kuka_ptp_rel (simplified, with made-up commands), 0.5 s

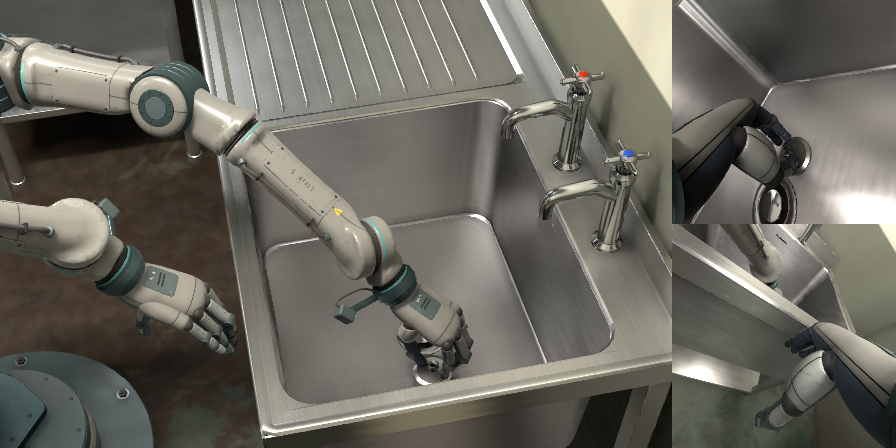R joints 153 13 36 118 91 30 -116, 500 0 205, 0 0 -100, 95 32 0, 93, tips 15 -10 122, 21 103 119, 4 105 123, -13 105 119, -28 101 98. L joints 97 10 23 42 -32 -21 17, 777 189 25, 8 -1 -100, -99 8 -8, 24, tips 16 -29 121, 21 -67 122, 4 -70 122, -12 -73 120, -28 -75 107. Torso joints 526. Camera 1021 -629 1252, -29 61 -73, 92 40 -3

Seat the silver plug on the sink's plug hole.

L: PTP_REL {A1 -0.05, A2 -0.01, A3 0.00, A4 -0.06, A5 0.05, A6 -0.01, A7 -0.05}
L: GRIP(24.5)
L: SET_thumb({thumb_x 0.0, thumb_y -3.9, thumb_z -0.1})
L: SET_index({index_x 0.0, index_y 5.8, index_z 0.5})
L: SET_middle({middle_x 0.0, middle_y 4.8, middle_z 0.4})
L: SET_ring({ring_x 0.0, ring_y 5.9, ring_z 0.0})
L: SET_little({little_x -0.1, little_y 3.6, little_z 0.1})
